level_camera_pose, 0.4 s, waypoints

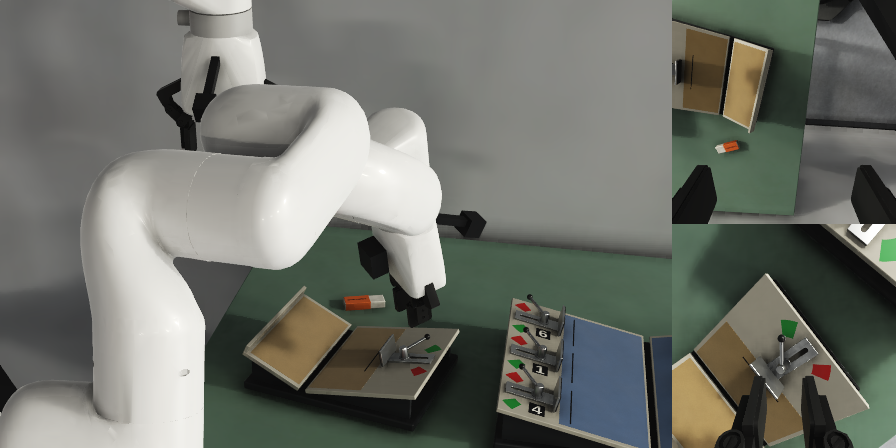R 99 701 1234, 13 95 27, 46 18 -87, 25. L -135 526 1318, 1 100 -2, -99 2 15, 89. Camera 846, 0 43 90, 100 0 0
R525675558513595527546518413025 L466632580501600498401502515089

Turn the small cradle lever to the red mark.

R530689565513595528547519414025 L466632579
